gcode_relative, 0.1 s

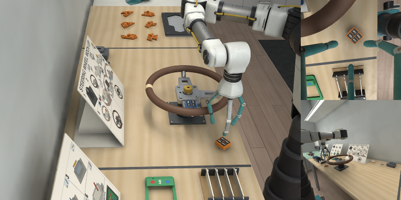R 309 -12 117, 0 -1 -100, -78 63 0, 68, tips 0 -41 200, 35 20 200, -35 21 200. Base. Camera 674 1003 957, -8 -81 -58, -100 8 2

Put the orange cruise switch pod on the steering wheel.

G91 G1 X-0.8 Y0.6 Z-7.1 A0.0 B0.0 C0.0 S68.9
